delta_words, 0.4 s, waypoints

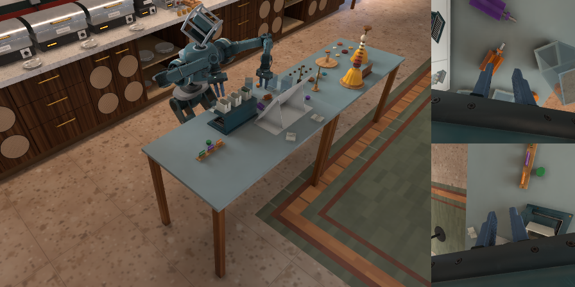R 4 1053 1635, 20 87 -45, -86 37 34, 22. L 307 1241 2033, -1 100 1, -74 -1 68, 32. Base. Camera 1362, -2 66 75, 100 2 0

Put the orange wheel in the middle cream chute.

R right 0 tipaway 0 L left 10 down 52 near 16 cw 20 B500500500
